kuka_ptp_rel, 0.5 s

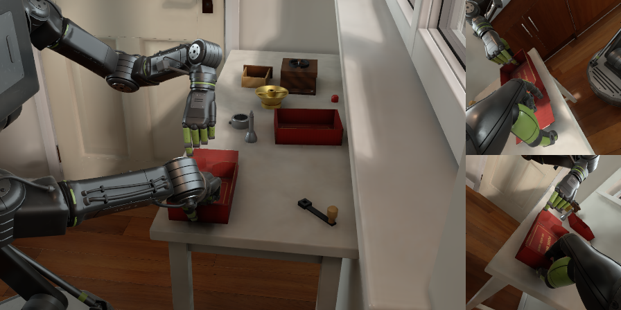R joints 67 33 -82 78 115 -52 -65, 498 -47 22, 0 19 -98, -2 98 19, 0, tips 16 41 122, 16 57 124, 7 45 63, -10 43 56, -22 42 51. L joints 34 35 -25 98 74 -97 -53, 440 197 42, -1 10 -100, -4 99 10, 47, tips 14 -5 123, 15 -89 124, 6 -44 74, -10 -40 66, -21 -39 60. Torso joints 391. Base. Camera 720 -895 663, -14 85 -50, 99 17 0

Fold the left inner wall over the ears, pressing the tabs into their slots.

R: PTP_REL {A1 -0.01, A2 -0.05, A3 0.02, A4 -0.12, A5 0.05, A6 -0.06, A7 -0.08}
L: PTP_REL {A1 2.77, A2 -6.32, A3 -4.78, A4 -0.10, A5 -4.30, A6 1.02, A7 5.58}
L: GRIP(46.8)
SET_base({forward 0.0, left 0.1, turn_left 0.04})
